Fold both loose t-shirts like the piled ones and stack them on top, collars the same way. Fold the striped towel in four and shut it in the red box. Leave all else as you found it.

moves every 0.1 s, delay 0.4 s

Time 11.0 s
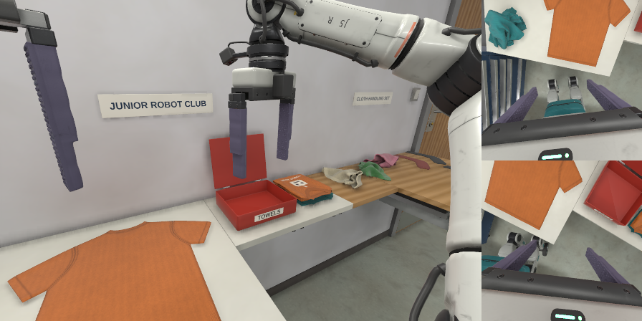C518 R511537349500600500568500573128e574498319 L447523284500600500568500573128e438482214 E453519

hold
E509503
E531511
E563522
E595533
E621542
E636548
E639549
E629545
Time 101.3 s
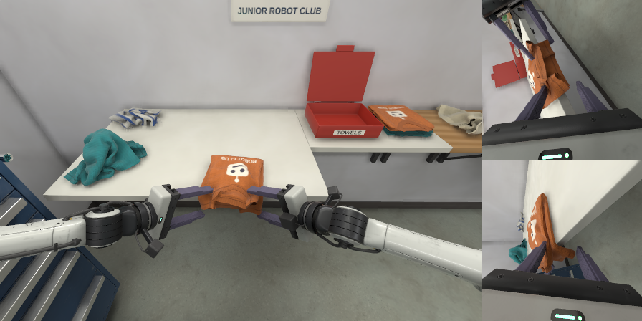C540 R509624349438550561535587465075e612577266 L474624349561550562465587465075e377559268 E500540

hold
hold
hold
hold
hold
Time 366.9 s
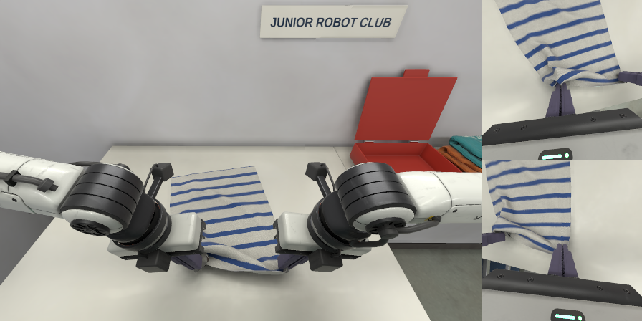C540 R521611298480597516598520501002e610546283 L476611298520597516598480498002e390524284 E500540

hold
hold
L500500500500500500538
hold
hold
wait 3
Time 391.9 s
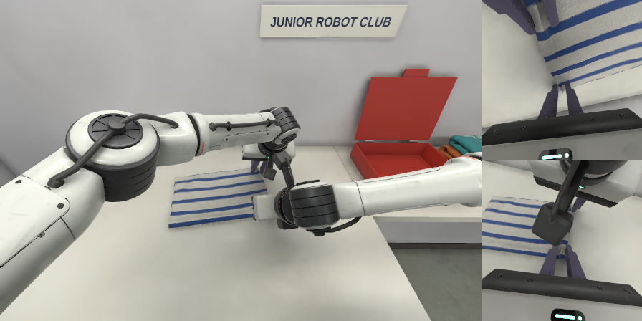C540 R516616340486578561599505516021e597541292 L512616375489588546401489497019e463540298 E500540

L499502500500500500497
R501502500500500500497
L499502501499500500497
R501502500500500500497
R501502500499500499500 L499502500500500500497
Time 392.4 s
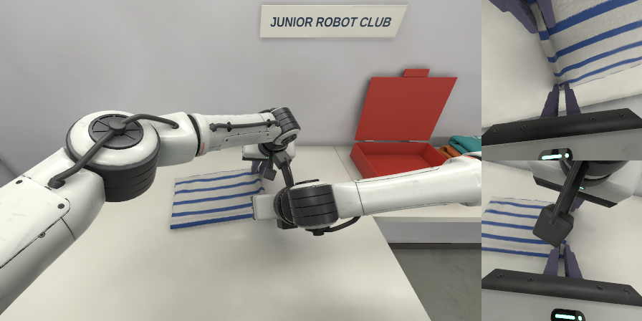C540 R516616340486579560599505516013e597541292 L512616375488588546401489497014e463540298 E500540

hold
L500502500500500500497
hold
hold
hold
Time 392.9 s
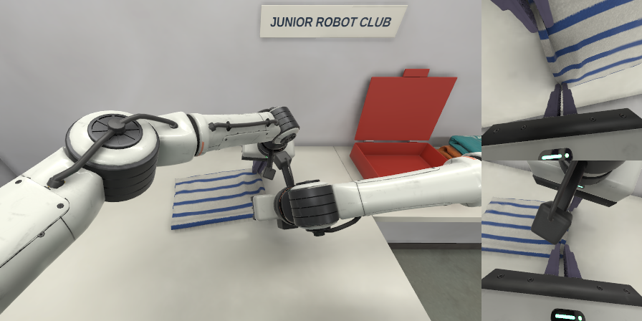C540 R516616340486578560599505516010e597541292 L512616375489588546401489497005e463540299 E500540

L500498500500500499540
L500494500500501498540
L500492500500501498540
L499493499500500499540
L499493499500500499533
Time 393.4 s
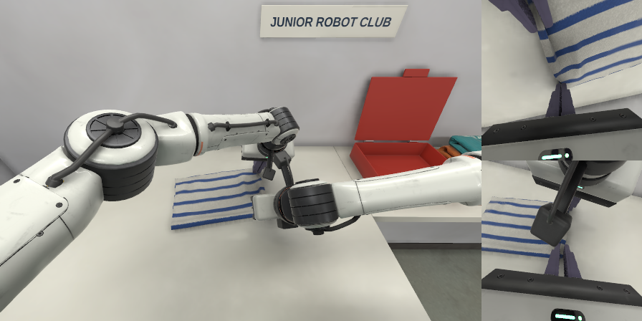C540 R516616340486579560599505516010e597541292 L512616375489588546401489497002e462539299 E500540

L499494500
L499495500500499499500
L499496499500498499500
L498496498500498499500
L498497499500499499500
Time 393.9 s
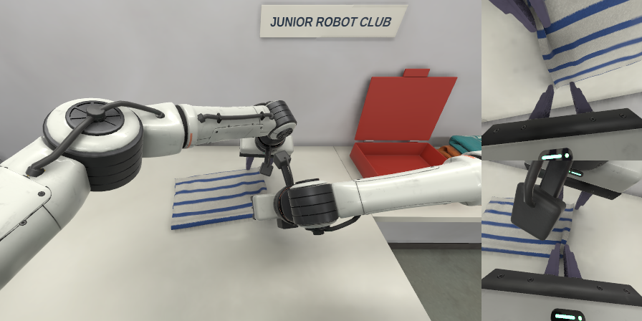C540 R516616340486579560599505516010e597541292 L511612375492588546400492497042e459536300 E500540

L499498500500499499500
hold
hold
L498502499496501499497
L496503498493502498500e496499500
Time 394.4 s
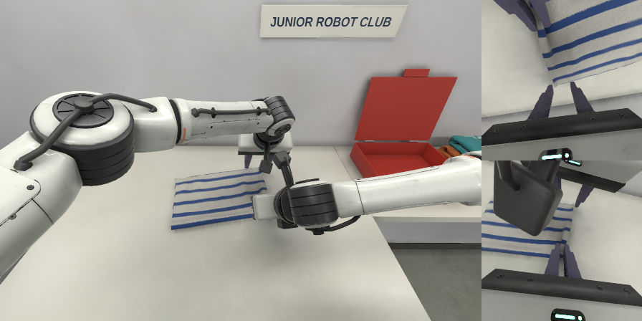C540 R516616340486579560599505516010e597541292 L511610374492588546400494495044e457535300 E500540

L494503499492502497500
L495502499492502497497
L495503498492502497500
L496504498493502497500
L497509499495501498500
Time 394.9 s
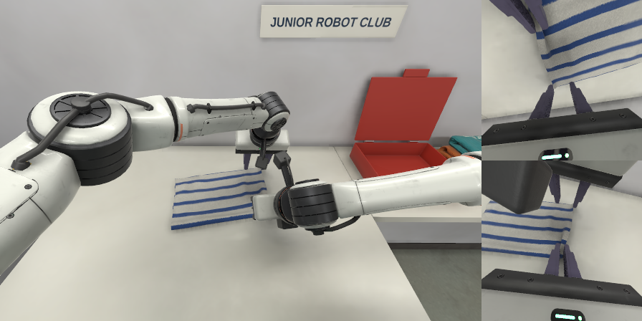C540 R516616340486579560599505516010e597541292 L509611374495591540400496497041e456535300 E500540

L499513500
L500511500
L500507500500500500497
L500505500
L501505500
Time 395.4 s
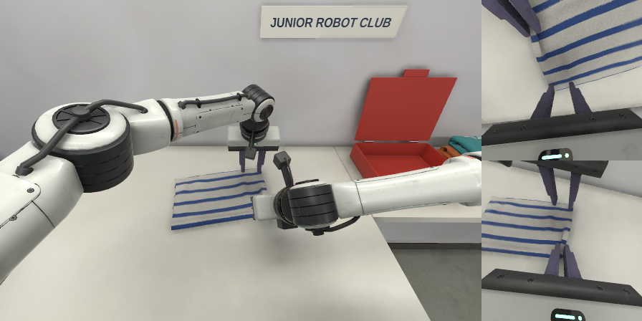C540 R516616340486579560599505516010e597541292 L507615373500596529400500500038e455539300 E500540

hold
hold
L500503500
hold
hold
L500503500500500500497
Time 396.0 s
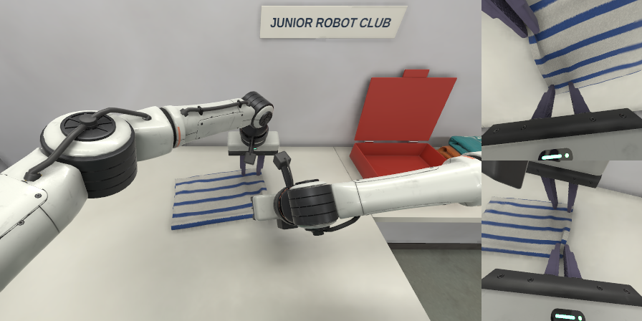C540 R516616340486579560599505516010e597541292 L507617373500596529400501500035e455540301 E500540

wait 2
L500503500500500501497
hold
L500503500500500500497
hold
L499503500500500500497
hold
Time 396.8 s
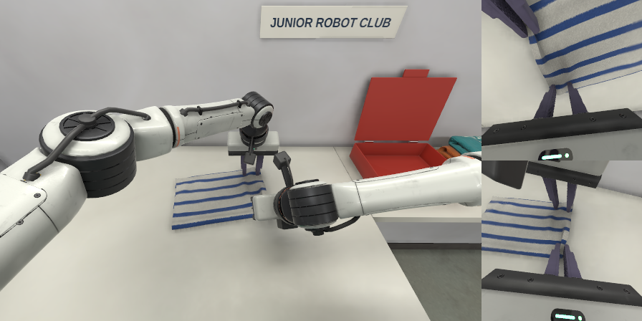C540 R516616340486579560599505516010e597541292 L507617373500596529400500500030e455540301 E500540

L499503500499500501497
hold
L500503500500500500497
hold
L499503500500500501497
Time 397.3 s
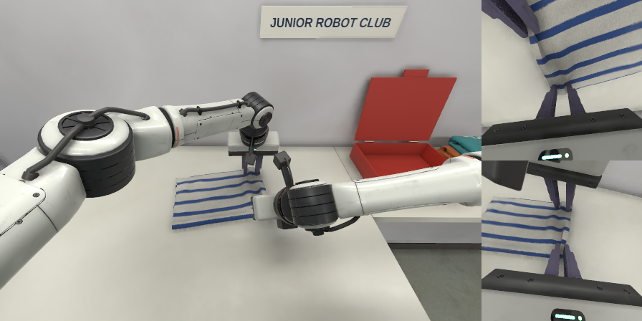C540 R516616340486579560599505516010e597541292 L507617373501596530400501500022e455540301 E500540

hold
L499503500500499500497
hold
L499503500499500501497
hold
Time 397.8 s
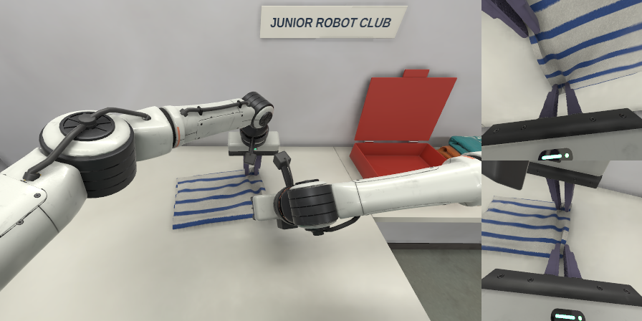C540 R516616340486579560599505516010e597541292 L508617373501596529400501500017e455540301 E500540

L499503500500500500497
hold
L499503500500500501497
hold
L500503500500500500497
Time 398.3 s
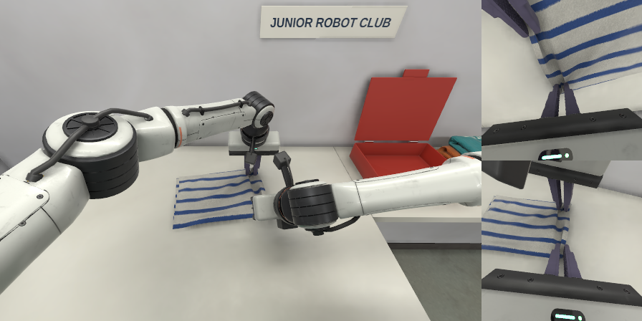C540 R516616340486579560599505516010e597541292 L507617373500596529400500499012e456541300 E500540

hold
hold
hold
hold
L499503500499500501507
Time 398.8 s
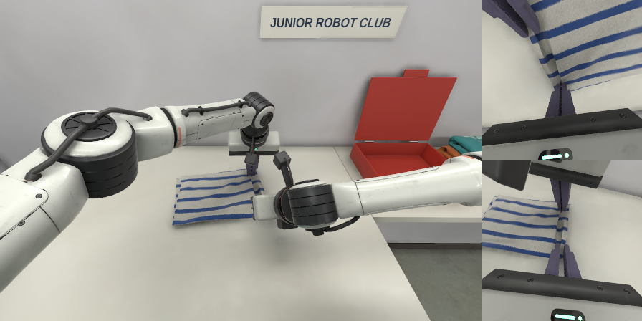C540 R516616340486579560599505516010e597541292 L507617373500596530400501499003e455540301 E500540

R501502500500500500495 L499501500499500501490
R501502500500500500495 L500498500500500500500
R501502500499500500495 L498497500
L496498500
L495499499
R501502500500501499500 L494500499
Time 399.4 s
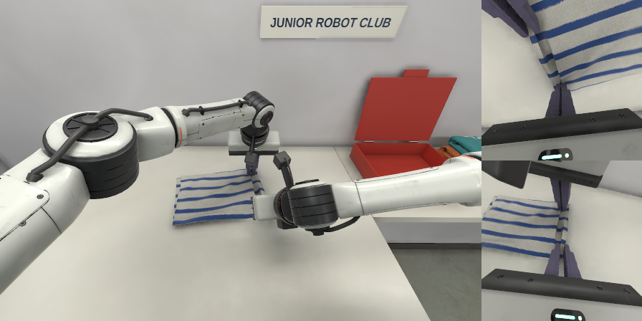C540 R516616340486578561599505516010e597542292 L507617373500596529400500499003e455540300 E500540

L494500500
L495500500
L496500500
hold
hold
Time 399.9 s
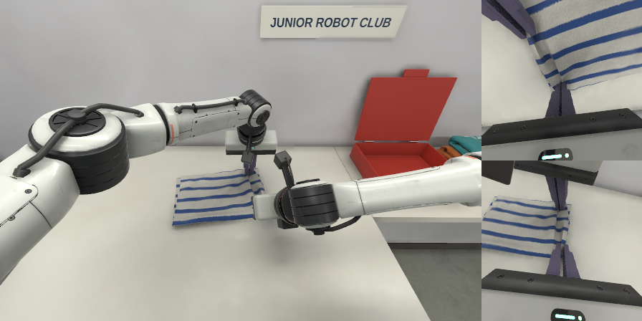C540 R516616340487578560599505516006e597541292 L505616373500596529400500499002e451539301 E500540

hold
R499495500 L499494500
R498488499 L499488500501500500500
R496483499 L499485500
R496482500500500500490e497486501 L498486499501500500500e494489500
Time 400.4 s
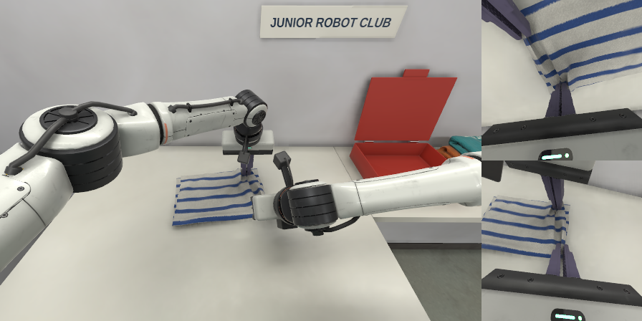C540 R516616340487578561599505516006e597541292 L504616372500596529400500499002e450539301 E500540

R493484499 L495487499e492488500
R490486498499500500500 L493489499
R489487498 L492489499
R489488499 L491489499500499500500
R489487499499500500500 L491489499
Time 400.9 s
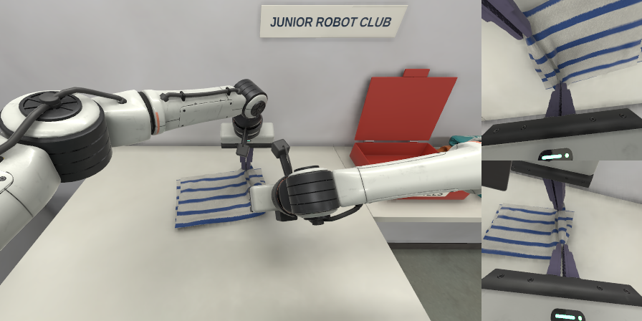C540 R514608339487579560599505516005e595536293 L502608372500595531400500499002e447533302 E500540

R488487498 L491489499500499500500
R486490498 L489491498500499500500
R483493498499499501500 L486493498500498500500
R481494497 L486495498
R481493497499499502500 L486495498500499500500
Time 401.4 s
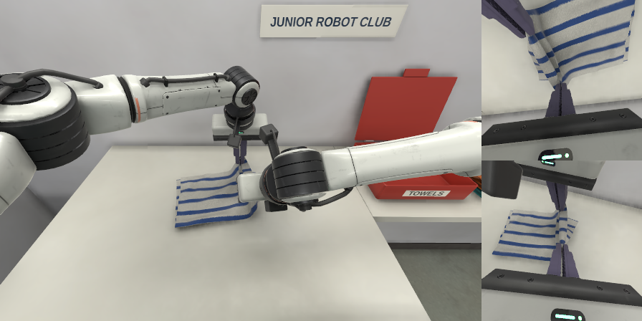C540 R508601339487580559599505516004e591532294 L498603372500595531400500498002e443530302 E500540

R482493497 L485495497500498500500
R482494498499500502500 L485495497e488493499
R481497497 L485498498499499501500e489493497
R482501497499499501500 L485501498499498500500
R482503498499499501500 L485502498500498500500
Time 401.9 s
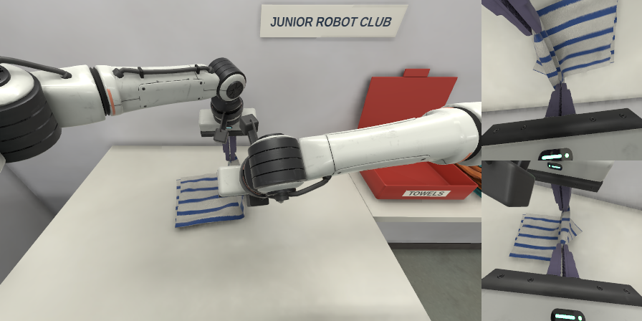C540 R498597337485581557598507517004e582530298 L490599370499595531400501495002e433527301 E500540

R481503498499499502500 L485501498
R481503497 L486502498500499500500
R482503497500499502500 L486503498500498500500
R483505497499499502500 L486505498500498500500
R485507498 L487506498
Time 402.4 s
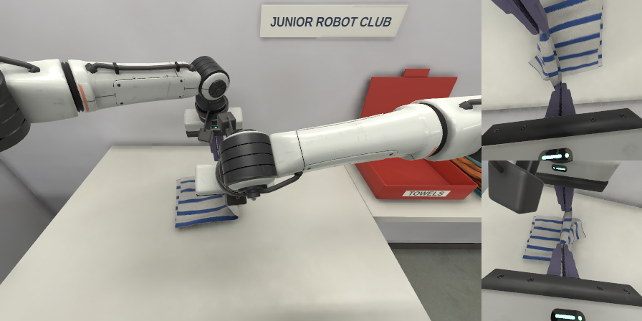C540 R488597336482581556598509517004e575530299 L482599369498595531400500493002e428525300 E500540

R485508498499500501500 L486507498500498500500
R485509497499500502500 L487508498
R485509497499499502500 L487508499500498500500
R486509498 L487508498
R486510498499499501500 L487510498500499499500
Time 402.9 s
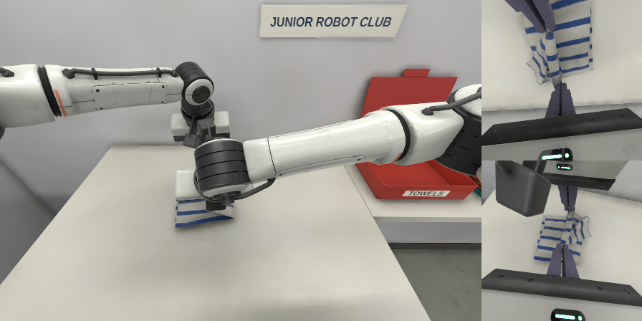C540 R479599334480581554598512518004e567533301 L475601368497595531401500490002e421525299 E500540

R487512498 L488512498500499497500
R487512498499500501500 L488513498500499497500e487503496
R488511498499500502500 L489512499500499497500
R493507498499499501500 L493507499
hold
